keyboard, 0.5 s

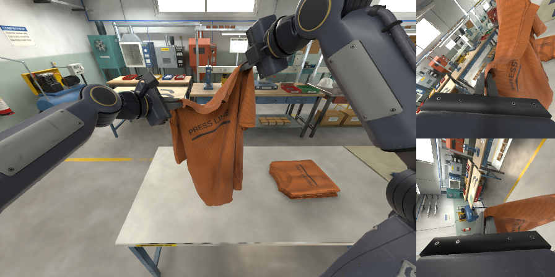R 102 63 459, -33 45 83, 40 86 -31, 3. L -101 175 452, 55 27 79, 47 68 -56, 5. Base. Head 0 35. Camera 1610, 0 58 82, 100 0 0

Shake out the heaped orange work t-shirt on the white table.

R> a18 r14 w1 i4 q5 l4 x3 L> d31 f34 k8 e4 l16 x5
